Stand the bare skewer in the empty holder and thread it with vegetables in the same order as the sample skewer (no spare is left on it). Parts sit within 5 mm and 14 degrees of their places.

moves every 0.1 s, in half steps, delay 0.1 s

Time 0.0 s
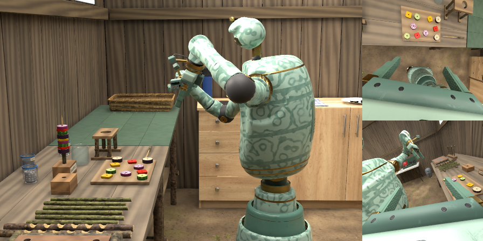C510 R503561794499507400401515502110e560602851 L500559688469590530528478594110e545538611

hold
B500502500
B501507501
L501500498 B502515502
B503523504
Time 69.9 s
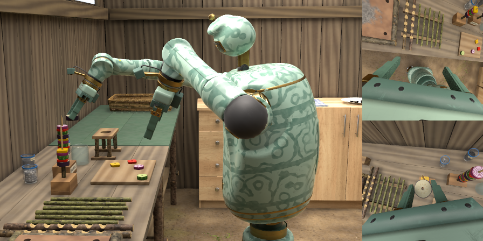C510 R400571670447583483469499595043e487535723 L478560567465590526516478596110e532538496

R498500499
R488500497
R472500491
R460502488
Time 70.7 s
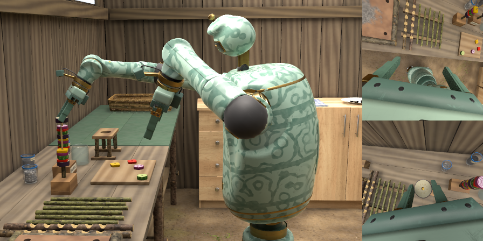C510 R391573667447583483468500595043e483537712 L478560567465590526516478596110e532538496

R501542503
R502558501
R502574501
R502574501
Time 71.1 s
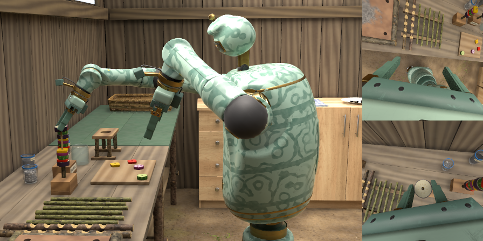C510 R390585667447583483468499595043e482544713 L478559567465590526516478596110e532538496

R502562501
R503544499
R502528501
R500512500
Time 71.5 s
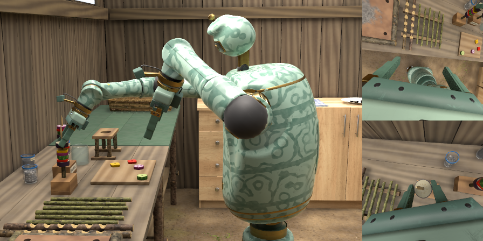C510 R390596667447583483468499595043e482549714 L478560567465590526516478596110e532538496

hold
hold
R502500501
R502500501500500500514
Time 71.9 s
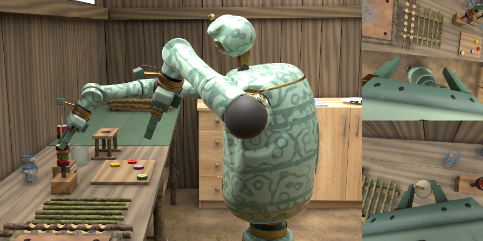C510 R390598667447583483468499595043e482550714 L478560567465590526516478596110e532538496

hold
hold
hold
R504498501
R517494504
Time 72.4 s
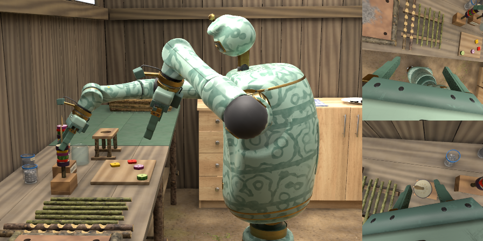C510 R390598667447583483468499595057e482550714 L478560567465590526516478596110e532538496

R534490510
R559488519
R581490526501498498500
R594498528501496498500
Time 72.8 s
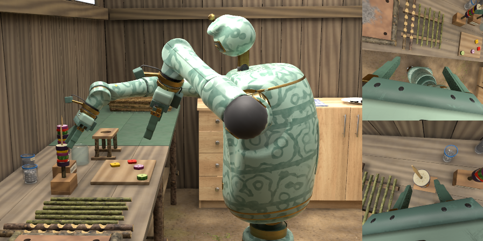C510 R399596670447583483468499595057e485548722 L478560567466590526516478596110e532538496

R601510525499494497500
R603520524499492497500
R603526524499492497497
R603530524501492498500
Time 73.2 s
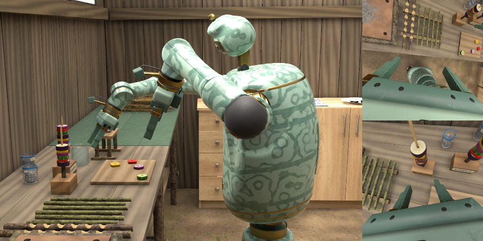C510 R419599676448583481464499593057e494548739 L478560567466590526516478596110e532538496

R602532523501492498500
R600534522499492497500
R596538522499492497500e558512547
R590544520501492498500e555512540
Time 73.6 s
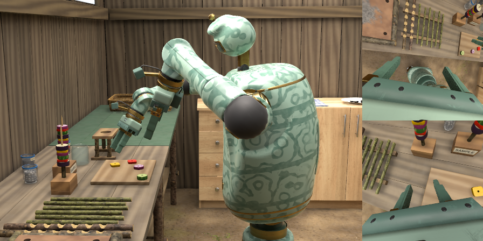C510 R440605681450584478459500591054e506551752 L478560567466590526516478596110e532538496

R585550520501492498500
R575554518499492497500
R567556515499492497500
R547546512
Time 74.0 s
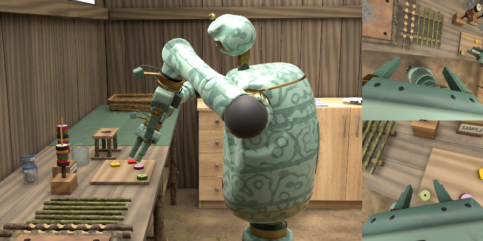C510 R458617685452584475454500589054e520556760 L478560567466590526516478596110e532538496

R529532507
R513516502500498500500
R504506501
hold
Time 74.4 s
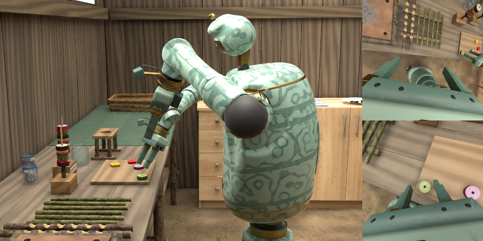C510 R462622686452584474452500588054e522558762 L478560567465590526516478596110e532538496

hold
R497512498501500498497
R492528497500500500496
R492538497500500500500
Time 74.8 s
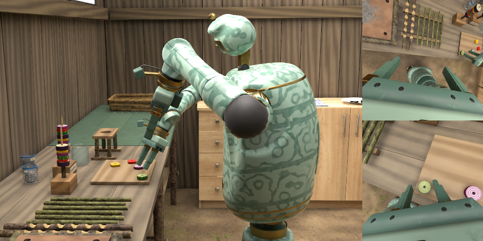C510 R462624686453585475452500588050e522558761 L478559567465590526516478596110e532538496

R496540499
R500536500
R502530501
R502516501500500500497
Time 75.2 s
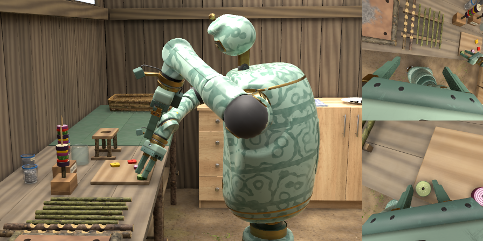C510 R461632685453584474452500588050e520562760 L478560567465590526516478596110e532538496

R500504500
hold
R500498500502500501496
hold
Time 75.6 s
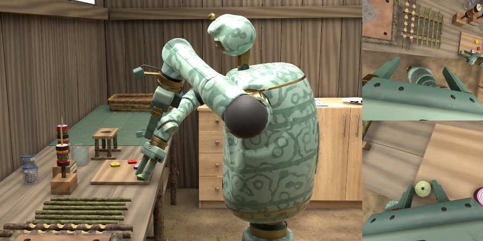C510 R461633685453585475452500588043e520564760 L478560567465590526516478596110e532538496

R503500499500500500496
Re497494501
R502500501500500500496
hold
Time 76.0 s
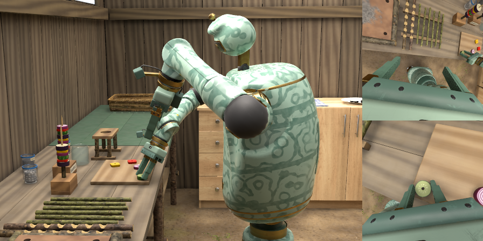C510 R461633686453584475452499588040e520563760 L478560567465590526516478596110e532538496

hold
R500500500500500500496
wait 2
R498482499
R497462498
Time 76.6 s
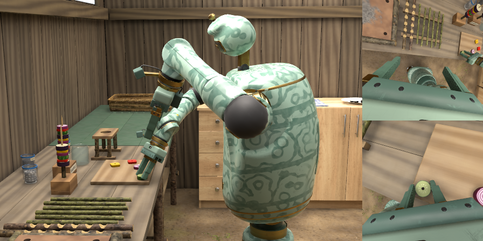C510 R461633686453585475452499588039e520563760 L478560567465590526516478596110e532538496

R489438498500502500500
R477422495500504500500
R457416489499506502500
R442420483500506500500e459462478
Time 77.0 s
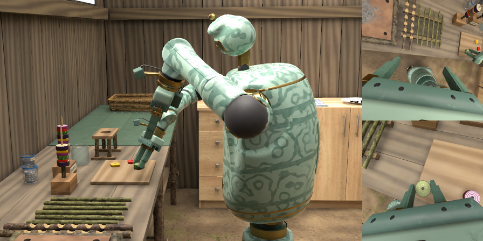C510 R457619685452584476454499589039e519558760 L478559567465590526516478596110e532538496

R430424483500506500500e454460472
R425428482500506500500e453462469
R421430482499506502500e452466464
R422432480499506502500
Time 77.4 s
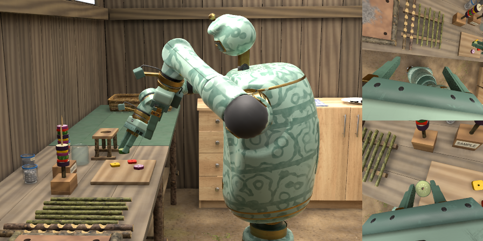C510 R442604681451584478458500591039e510550755 L478560567465590526516478596110e532538496

R424432481500508500500
R424430481500508500500
R424432481499506502500
R425436482499506502500
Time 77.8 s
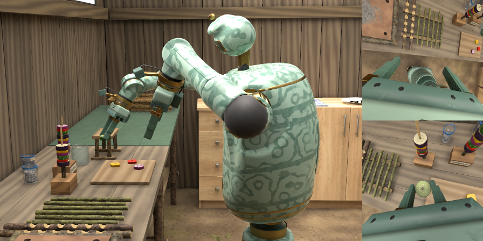C510 R426590677451585480462500593039e500543745 L478559567465590526516478596110e532538496

R425438482501506503500
R425440482501506503500
R428446482499506502500
R433452482500506500500
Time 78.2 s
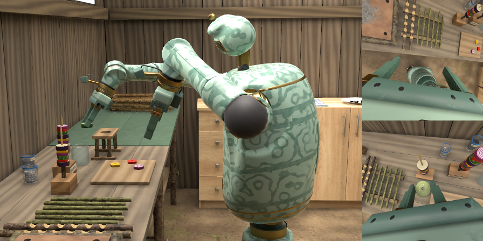C510 R410578673449584482466500594039e492538734 L478560567465590526516478596110e532538496

R448466488
R464478493
R481488497
hold
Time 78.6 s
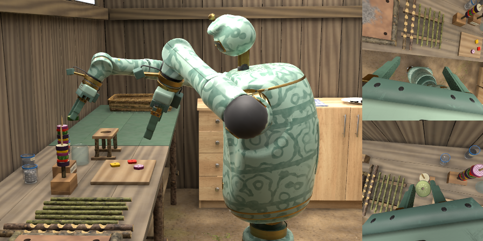C510 R400571671449585483468500595039e486534722 L478560567465590526516478596110e532538496

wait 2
R502500501
hold
R503500502
R503500502
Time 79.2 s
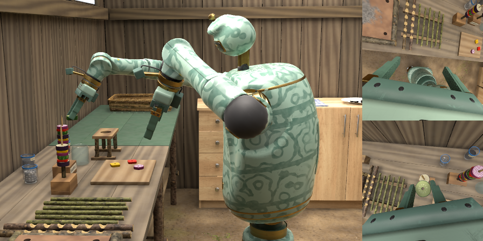C510 R400571670449584483468500595039e486534722 L478560567465590526516478596110e532538496

hold
hold
R483500494
R466500490
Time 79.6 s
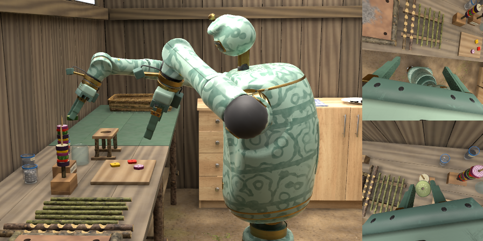C510 R399571670449584483468500595039e486534721 L478559567465590526516478596110e532538496

R455504485
R455510485
R470522490
R486534496
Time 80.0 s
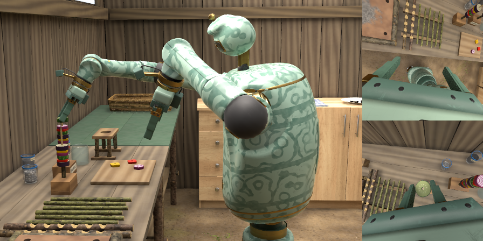C510 R391573668450585483468500595039e483536712 L478560567465590526516478596110e532538496

R496546499
R500558500
R502566501
R502568501
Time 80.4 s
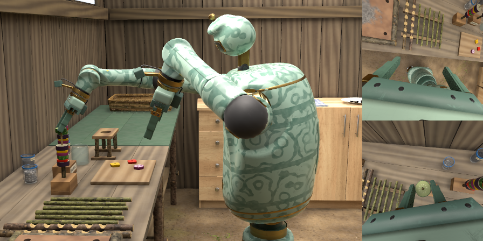C510 R390584667449584483468500595039e482541711 L478560567465590526516478596110e532538496

R502552501
R502534501
R502516501
hold
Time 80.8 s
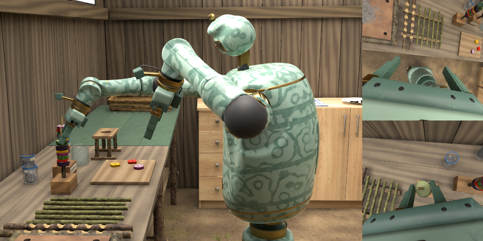C510 R390594667449584483468500595039e481547712 L478560567465590526516478596110e532538496

hold
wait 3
R500496500
hold
hold
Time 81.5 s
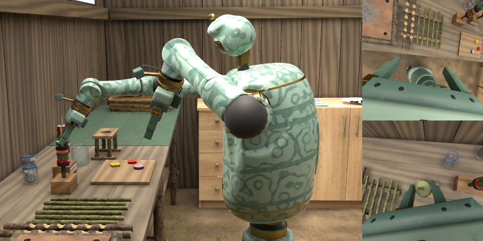C510 R390594668449584483468500595039e481547712 L478560567465590526516478596110e532538496

hold
R501500498500502500514
hold
hold
R502498501
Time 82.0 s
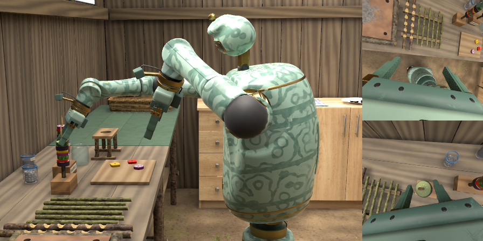C510 R390594667449584483469500595053e481547712 L478560567465590526516478596110e532538496

R509496504
R525492509
R546488518
R567488532
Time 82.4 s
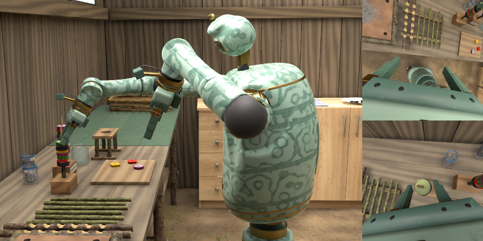C510 R393593668449584484469500595053e483546718 L478560567465590526516478596110e532538496

R578492549
R576502566
R569514578500502500500
R562522584500504500500
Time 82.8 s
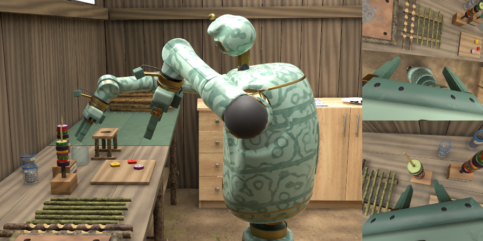C510 R408593680448584484469500595053e494545738 L478560567465590526516478596110e532538496

R560524587500504500500
R559526589500504500500
R558526588
R556524589500504500500
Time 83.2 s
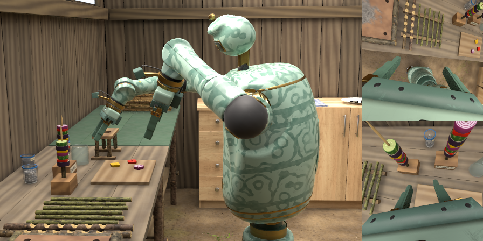C510 R419597695447584485472499596053e504548750 L478560567466590526516478596110e532538496

R556524586500504500500
R556524586499504502500e581506548
R556528586499504502500
R554530583500504500500
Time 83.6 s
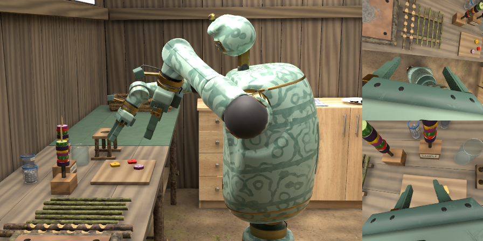C510 R430602714446583486474500597053e520550761 L478560567465590526516478596110e532538496

R551538579500504500500
R548546577500504500500
R543550569500504500500
R538554558500504500500
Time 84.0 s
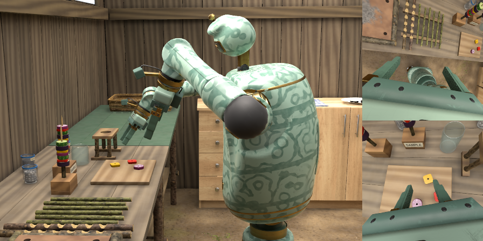C510 R441610730445583487477500597053e536553768 L478559567465590526516478596110e532538496

R530552546501504503500
R521542530
R512526518
R505510508
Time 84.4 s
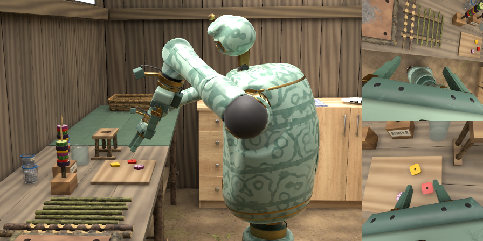C510 R447621740444582488479500598053e544555769 L478559567465590526516478596110e532538496

hold
hold
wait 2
R494512498500500500496
R489526498
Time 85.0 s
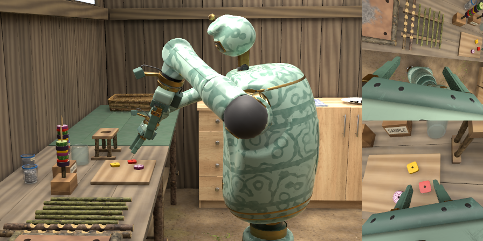C510 R448622741444582489479500598053e544555769 L478559567465590526516478596110e532538496

R491538499
R493540500500500500496
R498536499
R500528500
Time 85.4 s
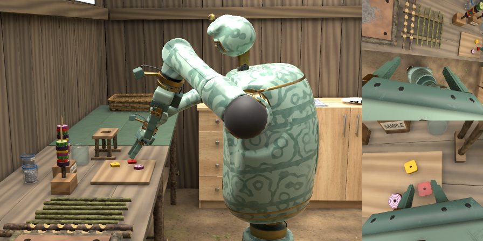C510 R446629741444582488479500598045e541557768 L478560567465590526516478596110e532538496

hold
R502504501
hold
R500500500500500500496
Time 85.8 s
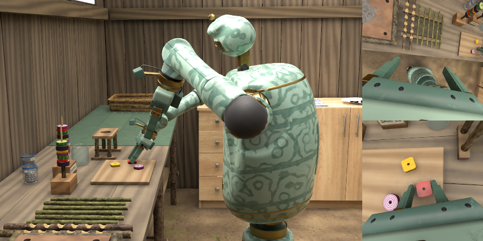C510 R446633741444582488479500598045e540558768 L478559567465590526516478596110e532538496

hold
hold
R503498499500500500496
hold
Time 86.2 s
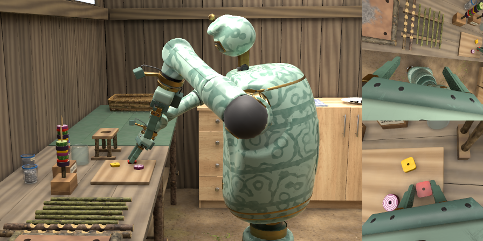C510 R446633741444582488479500598037e540558768 L478560567465590526516478596110e532538496

R500498500500500500496
hold
hold
hold
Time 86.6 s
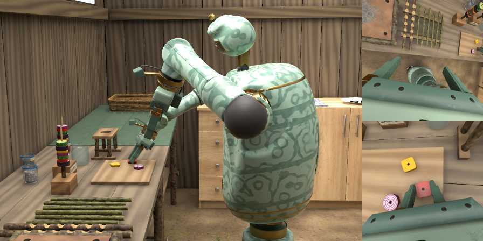C510 R446633741444582488479500598036e540558768 L478559567465590526516478596110e532538496

R502500501500500500506
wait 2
R501498498
R501488498
R500470500
R495448492
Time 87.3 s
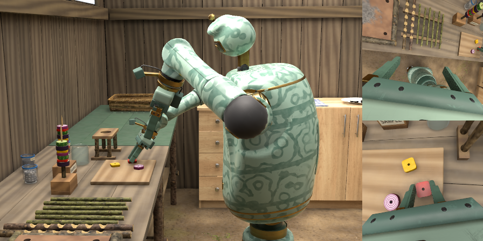C510 R446630741444582488479500598036e540557768 L478560567465590526516478596110e532538496

R488426478500502500500e497478501
R477416459500504500500e481476497
R466422439500504500500
R457434427500504500500
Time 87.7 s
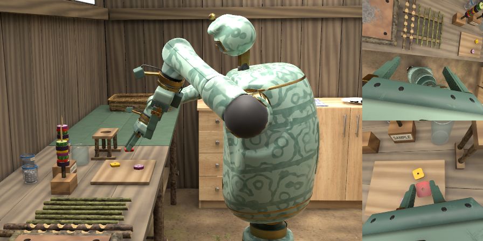C510 R441615733444582490481500598036e537553768 L478560567465590526516478596110e532538496

R453438419500506500500
R450438415
R452440416499504502500
R452440416499506502500
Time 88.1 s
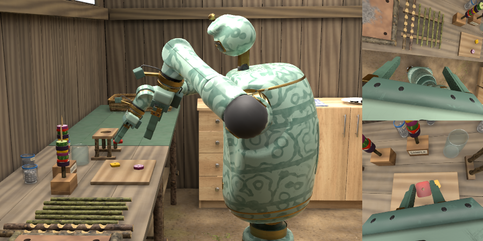C510 R432604718443582491484500599036e526551764 L478560567465590526516478596110e532538496

R453440419500506500500e424470455
R452440416500504500500e424466448
R453442419500504500500e427462440
R451440418499504502500e430466435
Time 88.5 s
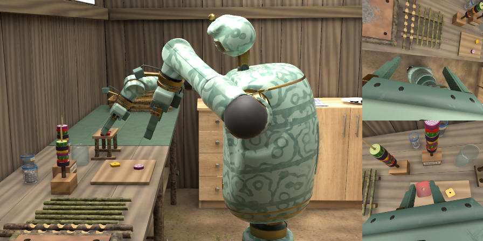C510 R421590699443582494489500599036e506544751 L478559567465590526516478596110e532538496

R453442419499506502500
R453446419
R450446422500504500500
R451452425500504500500
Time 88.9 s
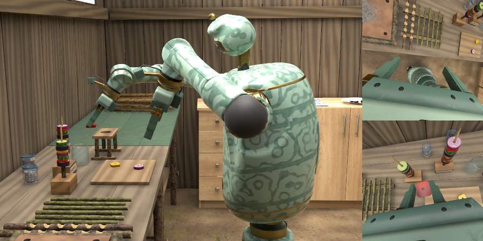C510 R411579682443582496492500600036e494538736 L478560567465590526516478596110e532538496

R449456428
R456466440499502502500
R466476457499502502500
R480486475
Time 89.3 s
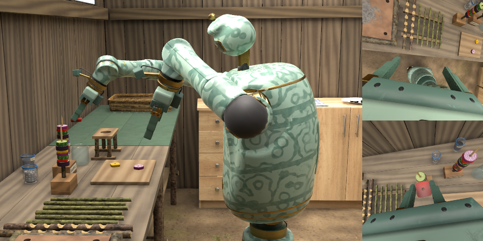C510 R401572670443582497494500600036e486534720 L478560567465590526516478596110e532538496

hold
R498498499
hold
hold
R486500500
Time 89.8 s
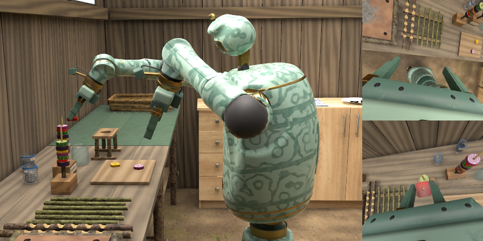C510 R400571668443582496494500600036e485534719 L478560567465590526516478596110e532538496

R468502501
R455504499
R451508499
R465518499
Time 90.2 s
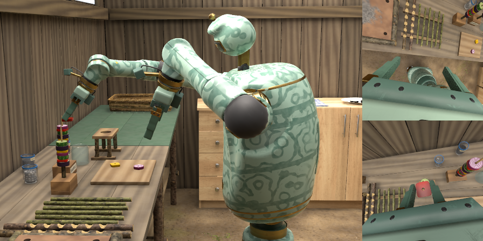C510 R393572668443582496494500600036e483535711 L478560567465590526516478596110e532538496

R484530499
R494540501
R499548502
R502554501
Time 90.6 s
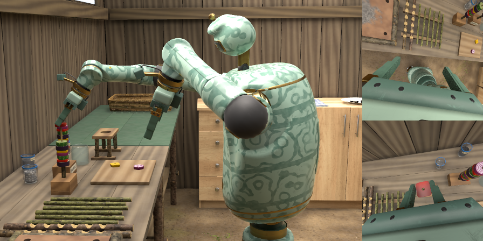C510 R390577668443582497494500600036e482539709 L478559567465590526516478596110e532538496

R502556501
R502546501
R502532501
R500514500
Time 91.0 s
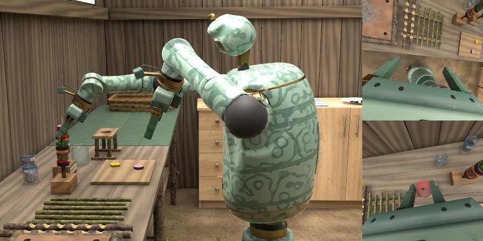C510 R390589668443582496494500600036e481544711 L478560567465590526516478596110e532538496

R501504498
hold
hold
hold
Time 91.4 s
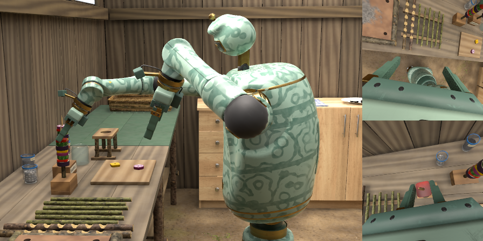C510 R390590668442582497494500600036e481546711 L478560567465590526516478596110e532538496

R502500501500502500514
hold
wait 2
R503496499
R519494500
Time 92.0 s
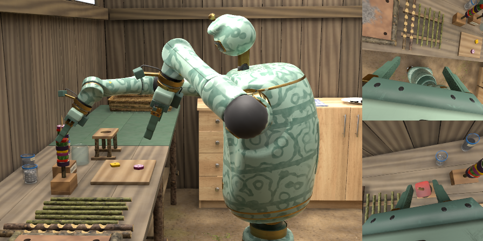C510 R390591668442582497495500600050e481546711 L478560567465590526516478596110e532538496

R538490503
R565488514501498498500
R585490524
R593504541499498497500
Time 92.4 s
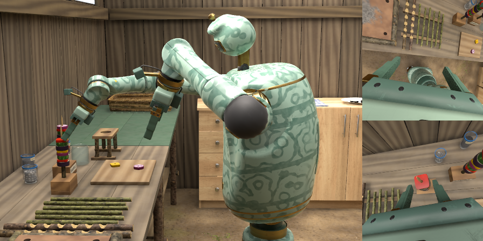C510 R397589669443582497495500600050e484544718 L478560567465590526516478596110e532538496

R590518556499496497503
R584526569
R581530574501496498500
R578534575501496498500
